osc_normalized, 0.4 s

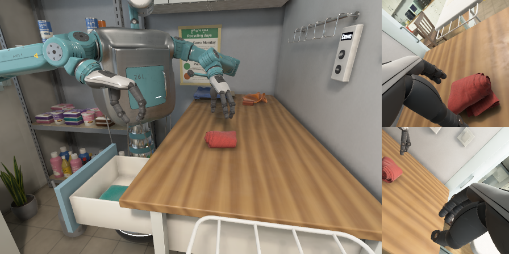R 506 -260 1007, 22 16 -96, 79 55 27, 28, tips 15 25 124, 21 68 126, 5 68 126. L 522 79 952, 7 -2 -100, -95 31 -7, 93, tips 15 8 124, 21 -101 126, 4 -101 125. Base. Camera 977 -473 1163, -70 62 -36, 67 74 -2

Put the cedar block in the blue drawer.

[0.000, 0.000, 0.000, 0.000, 0.000, 0.000, 0.42, 0.000, 0.000, 0.000, 0.000, 0.000, 0.000, 0.000, 0.000, 0.000, 0.000, 0.000, 0.000, 0.000, 0.000, 0.000, -0.94, 0.000, 0.000, 0.000, 0.000, 0.000, 0.000, 0.000, 0.000, 0.000, -0.059, 0.061, 0.301]
